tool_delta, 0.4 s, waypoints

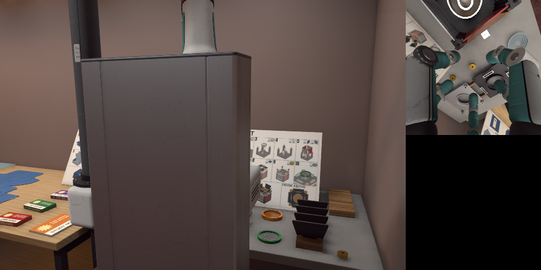R -31 276 1089, -1 100 -3, -93 0 36, 75, tips 0 -46 146, 43 -14 147, 27 37 146, -26 37 146, -43 -14 146. Base. Camera 1262, 0 17 99, 100 1 0

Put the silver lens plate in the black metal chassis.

R454550519499501501534t500482500i518494500m511515500r489515500l481495500 B500500500
